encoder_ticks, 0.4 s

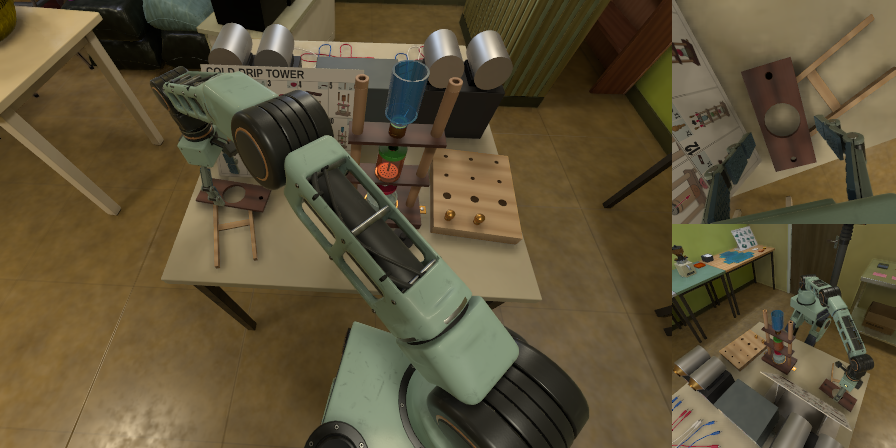R joints -58 69 8 44 -9 68 -33, 365 594 64, 0 -1 -100, -99 -12 0, 98. Torso joints 315. Base. Camera -16 157 695, 49 16 -86, 32 -95 0
1391,2832,2142,2551,1947,2819,1673,98,315,0,0,2048

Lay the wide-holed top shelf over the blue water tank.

1392,2834,2142,2555,1947,2807,1673,98,315,0,0,2048
